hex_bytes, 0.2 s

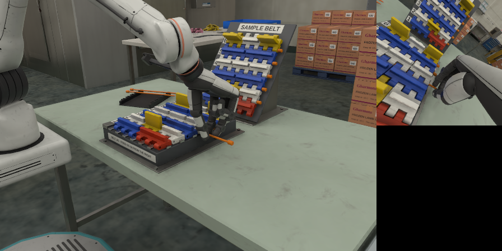R 45 343 806, 0 100 -1, 74 0 67, 4, tips 21 53 177, 34 79 178, 9 79 178, -14 60 80, -31 59 72. Base. Camera 402, -1 37 93, 100 3 0

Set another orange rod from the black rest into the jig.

6A380A808800800800E7F8017B38028028428007FF8448018067F48197F67F981D800800800
